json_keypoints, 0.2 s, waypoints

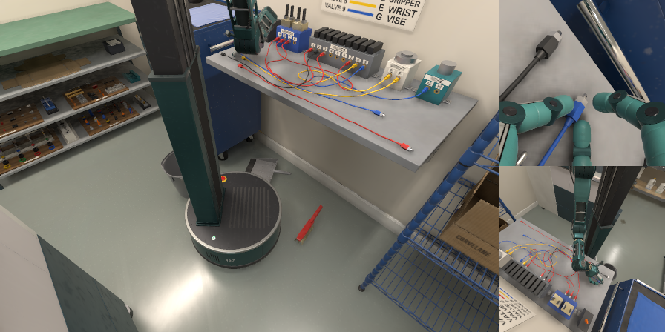R 33 469 899, -45 67 -59, 55 73 41, 23, tips 0 -18 151, 19 11 153, -17 10 151. Base. Camera 162 -794 1391, -5 69 -72, 100 4 -3
{"arm": {"points": [86.6, 388.6, 970.8, 21.3, 453.3, 890.8, 45.0, 484.5, 908.2], "thumb": [0.0, -18.5, 151.0], "index": [18.6, 10.7, 152.5], "middle": [-16.7, 9.6, 151.3]}, "base": [0.0, 0.0, 0.000]}

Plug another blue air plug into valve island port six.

{"arm": {"points": [86.8, 388.7, 965.1, 20.7, 450.7, 883.0, 46.8, 485.3, 901.7], "thumb": [0.0, -22.6, 153.0], "index": [18.8, 10.6, 152.5], "middle": [-19.2, 11.1, 152.8]}, "base": [-0.2, 0.0, 0.000]}
